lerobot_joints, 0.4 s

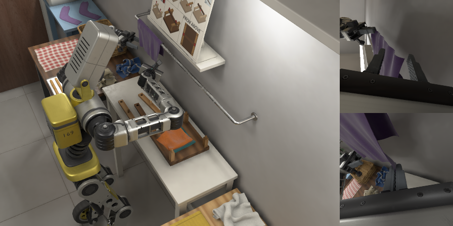R joints 87 8 -92 100 -160 47 93, 492 188 251, 64 70 -31, 63 -71 -31, 2. L joints 37 45 14 56 117 -99 -74, 506 410 248, 41 -91 0, 91 41 0, 50. Torso joints 437. Base. Camera -246 -1232 1485, 36 61 -70, 87 -49 1
{"right_j1.pos": 87.0, "right_j2.pos": 8.5, "right_j3.pos": -91.6, "right_j4.pos": 100.2, "right_j5.pos": -159.5, "right_j6.pos": 46.5, "right_j7.pos": 93.4, "right_grip.pos": 2, "left_j1.pos": 37.3, "left_j2.pos": 44.7, "left_j3.pos": 14.0, "left_j4.pos": 55.6, "left_j5.pos": 117.1, "left_j6.pos": -99.4, "left_j7.pos": -73.8, "left_grip.pos": 45, "t1.pos": 436.5, "forward.pos": 0.0, "left.pos": 0.0, "turn_left.pos": 0.0}

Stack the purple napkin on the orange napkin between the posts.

{"right_j1.pos": 87.0, "right_j2.pos": 8.5, "right_j3.pos": -91.6, "right_j4.pos": 100.2, "right_j5.pos": -159.5, "right_j6.pos": 46.5, "right_j7.pos": 93.4, "right_grip.pos": 0, "left_j1.pos": 37.3, "left_j2.pos": 44.7, "left_j3.pos": 14.0, "left_j4.pos": 55.6, "left_j5.pos": 117.1, "left_j6.pos": -99.4, "left_j7.pos": -73.8, "left_grip.pos": 9, "t1.pos": 436.5, "forward.pos": 0.0, "left.pos": 0.0, "turn_left.pos": 0.0}
